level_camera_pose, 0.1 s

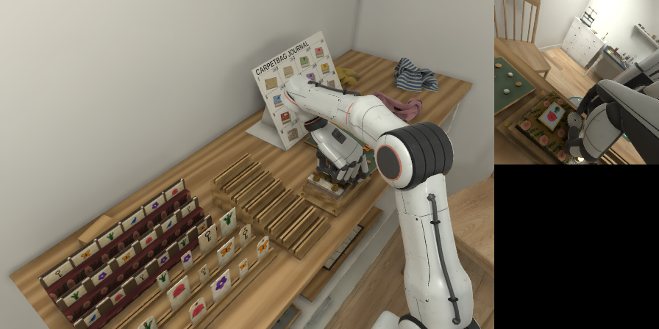R 246 768 826, 0 100 0, 83 0 -55, 20, tips 25 38 154, 24 94 157, 9 63 91, -14 60 81, -31 59 74. Base. Camera 1634, -2 65 76, 100 3 0
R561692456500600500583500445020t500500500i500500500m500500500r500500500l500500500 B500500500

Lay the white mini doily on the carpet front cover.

R561693457500600500583500444004t501504499i500496499m500500501
